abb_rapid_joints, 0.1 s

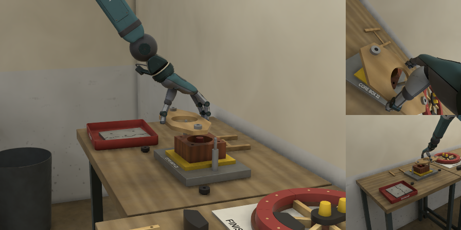R joints 30 56 90 -4 -12, 623 -315 1011, -4 -12 -99, 94 -34 0, 96, tips 16 -16 121, 21 111 122, 5 110 124. Torso joints 848. Base. Camera -231 -1350 1361, 60 76 -24, 79 -62 0
MoveAbsJ [29.9,55.7,90.2,-3.5,-12.5], vmax, fine, tool0;
g_MoveTo 96.0;
Set_thumb [15.6,-15.9,120.7];
Set_index [21.3,110.6,121.8];
Set_middle [4.7,110.0,124.1];
Set_torso [847.8];
Set_base [0.0,0.0,0.0];

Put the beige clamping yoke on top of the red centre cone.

MoveAbsJ [27.8,59.7,81.1,1.0,-12.5], vmax, fine, tool0;
Set_thumb [14.4,-5.1,122.6];
Set_index [21.2,97.8,125.7];
Set_middle [5.1,100.9,125.7];
